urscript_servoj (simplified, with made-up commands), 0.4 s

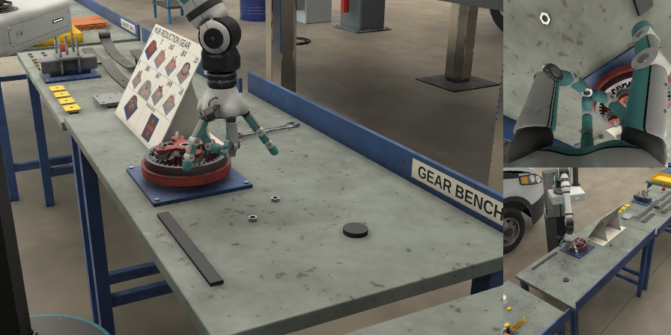R joints 7 52 96 0 32 -131, 610 -71 102, 1 0 -100, -55 83 -1, 14, tips 0 -15 132, 93 -30 143, 9 12 132, -9 12 132, -100 -32 140. Torso joints 864. Base. Camera 903 -1338 584, -17 91 -37, 98 18 -2
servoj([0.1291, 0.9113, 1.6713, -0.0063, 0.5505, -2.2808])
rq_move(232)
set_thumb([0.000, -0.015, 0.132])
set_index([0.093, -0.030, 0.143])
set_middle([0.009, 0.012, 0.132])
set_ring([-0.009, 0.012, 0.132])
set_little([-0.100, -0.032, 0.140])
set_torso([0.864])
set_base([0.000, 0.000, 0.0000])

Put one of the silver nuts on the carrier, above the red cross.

servoj([0.0690, 0.7710, 1.9292, -0.0078, 0.4372, -2.3384])
rq_move(255)
set_thumb([0.000, -0.011, 0.129])
set_index([0.090, -0.029, 0.145])
set_middle([0.006, 0.009, 0.130])
set_ring([-0.007, 0.009, 0.130])
set_little([-0.099, -0.032, 0.141])
